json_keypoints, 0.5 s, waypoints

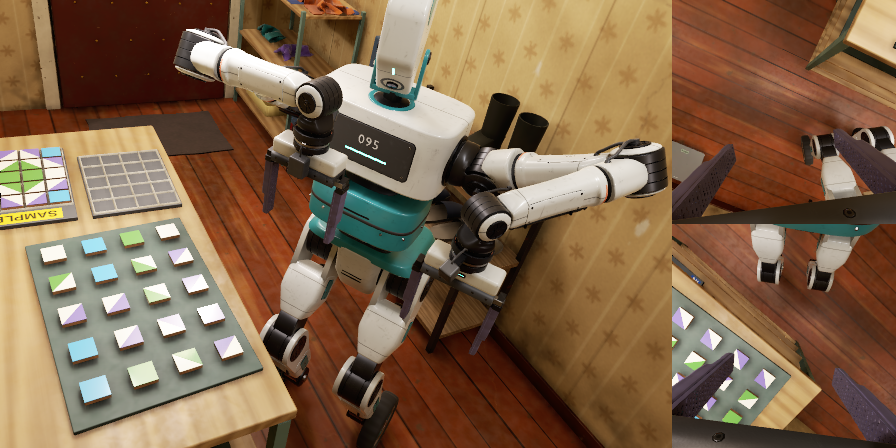R 372 -19 293, 0 0 -100, 0 100 0, 128. L 374 303 216, 0 0 -100, 0 -100 0, 128. Base. Camera 1168 379 971, -74 -30 -60, -49 86 17
{"right": {"points": [372.2, -19.2, 413.4, 372.2, -93.1, 293.4, 372.2, 54.9, 293.4]}, "left": {"points": [374.1, 303.2, 335.7, 374.3, 229.2, 215.7, 374.1, 377.2, 215.7]}, "base": [0.0, 0.0, 0.000]}

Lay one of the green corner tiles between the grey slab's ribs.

{"right": {"points": [389.6, -25.4, 394.9, 380.3, -78.7, 274.9, 398.9, 27.7, 274.9]}, "left": {"points": [374.2, 303.4, 335.6, 374.3, 229.4, 215.6, 374.2, 377.4, 215.6]}, "base": [0.1, 0.1, 0.001]}
